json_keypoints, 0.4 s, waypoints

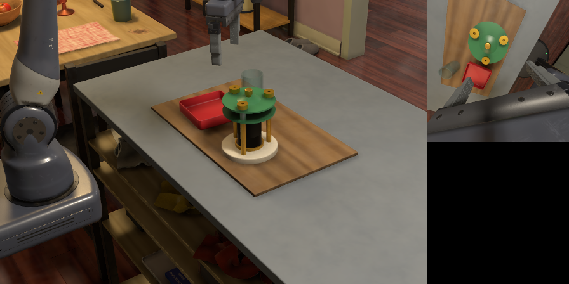R 494 -106 273, 0 -1 -100, -79 -61 1, 110. Base. Camera -214 -1224 842, 44 73 -52, 85 -53 -4
{"arm": {"points": [494.1, -105.4, 393.2, 545.1, -66.4, 272.8, 442.2, -145.9, 273.7]}, "base": [0.0, 0.0, 0.000]}

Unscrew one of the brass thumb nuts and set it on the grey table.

{"arm": {"points": [495.0, -126.8, 372.4, 537.8, -116.1, 252.1, 450.9, -139.4, 252.7]}, "base": [-0.1, 0.0, 0.000]}
